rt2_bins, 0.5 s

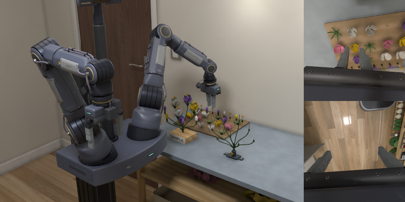R 358 -337 416, 0 0 -100, 0 100 0, 110. L 120 624 164, 2 8 -100, -98 22 0, 23. Base. Camera 1239 -1063 973, -63 68 -36, 74 67 -4

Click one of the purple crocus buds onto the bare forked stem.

0 128 128 128 128 128 128 0 93 213 96 132 127 183 201 128 128 128
